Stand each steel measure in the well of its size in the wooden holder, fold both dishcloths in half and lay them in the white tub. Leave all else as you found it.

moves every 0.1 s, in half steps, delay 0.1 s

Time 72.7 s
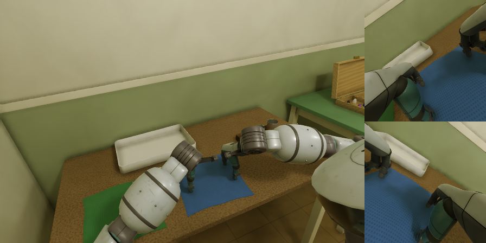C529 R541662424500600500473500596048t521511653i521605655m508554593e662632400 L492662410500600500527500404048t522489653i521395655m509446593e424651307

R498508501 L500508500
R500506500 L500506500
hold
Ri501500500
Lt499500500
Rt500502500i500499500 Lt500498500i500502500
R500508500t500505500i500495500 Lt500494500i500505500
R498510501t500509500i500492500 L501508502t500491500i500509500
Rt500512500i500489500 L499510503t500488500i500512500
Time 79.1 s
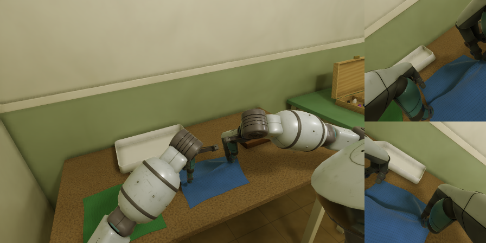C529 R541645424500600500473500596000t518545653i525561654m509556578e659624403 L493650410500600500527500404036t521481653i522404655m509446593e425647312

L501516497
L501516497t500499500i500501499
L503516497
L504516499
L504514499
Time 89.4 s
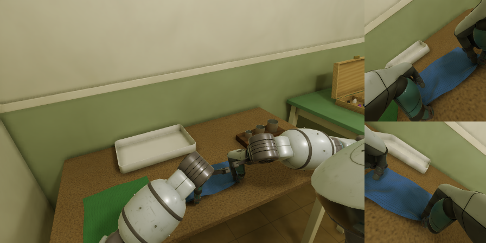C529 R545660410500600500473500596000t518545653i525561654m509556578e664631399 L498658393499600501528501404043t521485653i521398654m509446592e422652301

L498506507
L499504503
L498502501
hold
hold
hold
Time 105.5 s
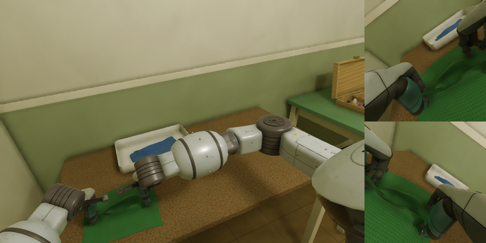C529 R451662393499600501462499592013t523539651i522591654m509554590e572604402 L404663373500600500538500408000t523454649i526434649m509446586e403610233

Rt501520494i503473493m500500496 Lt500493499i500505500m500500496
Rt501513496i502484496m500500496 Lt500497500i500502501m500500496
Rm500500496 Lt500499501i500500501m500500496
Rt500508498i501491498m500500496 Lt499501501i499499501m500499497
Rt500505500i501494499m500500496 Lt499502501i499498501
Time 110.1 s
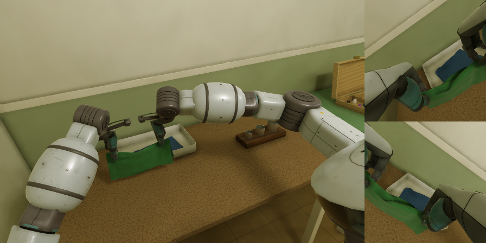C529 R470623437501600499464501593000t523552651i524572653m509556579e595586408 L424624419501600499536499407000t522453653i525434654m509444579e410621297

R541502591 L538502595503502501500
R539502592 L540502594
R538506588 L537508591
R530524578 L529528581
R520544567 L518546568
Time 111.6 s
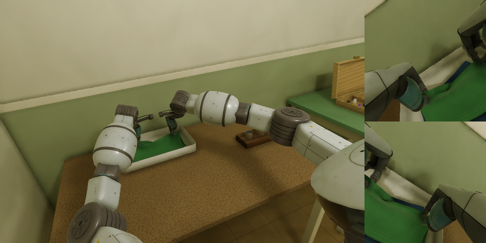C529 R476650489501600499465501594000t523552651i524572653m509556579e583602406 L429650471501600499534499406000t522453653i525434654m509444579e436626337

R486540533 L484542533
R489532527 L486534526
R492520518 L491522516
R494510508 L496510508
L497504503
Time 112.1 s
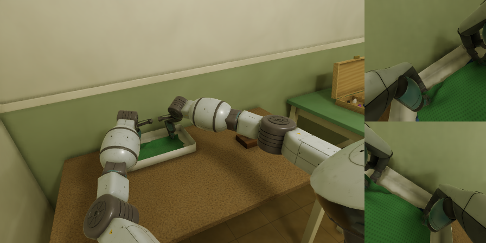C529 R473659497500600500465501594000t523552651i524572653m509556579e575605403 L426659479500600499534499406000t522453653i525434654m509444579e441627342

hold
L500502500
Le497494497
hold
hold
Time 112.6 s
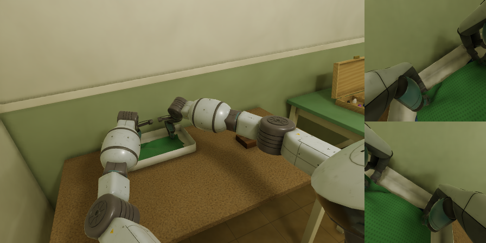C529 R473659497500600500465500594000t523552651i524572653m509556579e575605403 L426659479500600500534500406000t522453653i525434654m509444579e441626341

hold
hold
Rt500506498i501493498 Lt501489496i502510496
R500502500t499491502i499506501m500500502 L500502500t500504500i500495500m500500502
Rt499471503i498523502m500500507 Lt499524501i497477501m500502508
R500500500t499465502i497530501m500499512 Lt499534501i497470501m500501508
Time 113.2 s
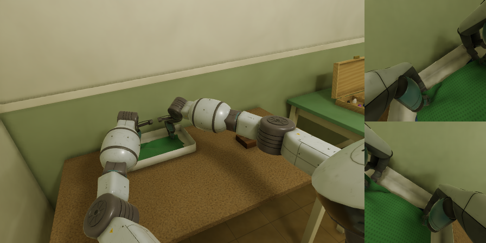C529 R473659497500600500465500594006t522542653i523580655m509556582e575605403 L426660479500600500534500406004t522460653i524426654m509445582e441627341

R498494501t499471500i498523500m500499510 Lt499530500
R500484500m500499506 L500498500t500520499i499483500m500500503
R499464498m500500503 L500492500m500501506
R501444497 L500484500t500501500
R503424490 L500464500t500496500
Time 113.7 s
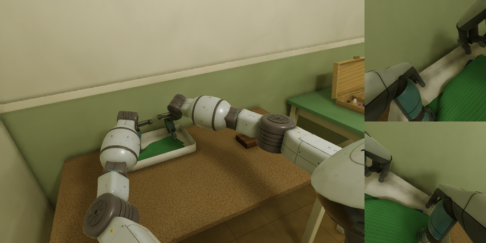C529 R473652497500600500465500594046t521513653i521603655m509555593e575602403 L426658479500600500534500406050t521492653i522397655m509446592e441626342

R508414482 L501444497
R515416465 L505424490
R522424450 L508416480
R527440433 L513414466
R532456423e573486521 L520424448e463482467
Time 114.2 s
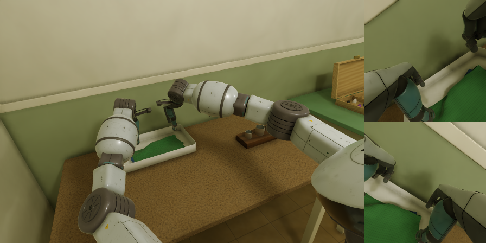C529 R478631485500600501466499594046t521513653i521603655m509555593e588591407 L428638475500600500534500406046t521488653i522397655m509446593e437619340

R534472416 L525442434e455496452
R534480411 L529456422e453504447
R534486411 L534470416e454508442
R535486413 L534480411
R531488425 L536486411
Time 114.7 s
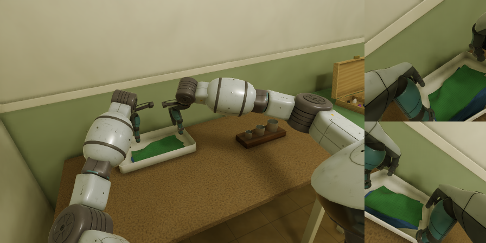C529 R486625462500600502465498594046t521513653i521603655m509555593e607589411 L436627454499600501535501406046t521488653i522397655m509446593e425621325

R523492441 L535486413
R514496463 L529490426
R506498481 L523492441
R502500493 L516498462
R500502500497500499500 L508498482
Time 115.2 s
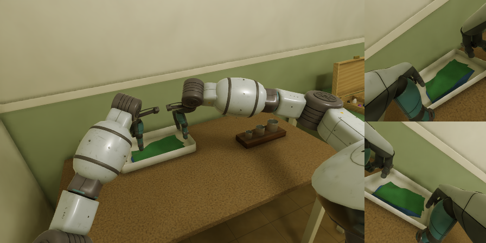C529 R490624452500600501465499594046t521513653i521603655m509555593e613588411 L443624436500600501535501406046t521488653i522397655m509446593e418623313

L504500494
hold
hold
hold
hold
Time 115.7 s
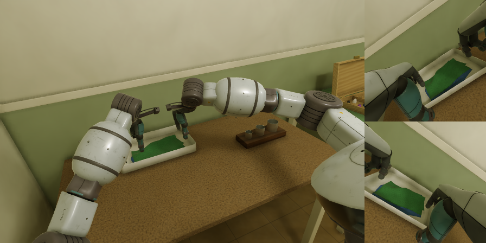C529 R490624453500600500465500594046t521513653i521603655m509555593e612588411 L443624435500600500534500406046t521488653i522397655m509446593e418623313

hold
hold
hold
hold
hold
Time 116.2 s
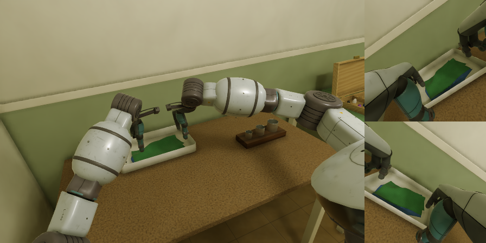C529 R490624453500600500465500594046t521513653i521603655m509555593e612588411 L443624435500600500534500406046t521488653i522397655m509446593e418623313

done
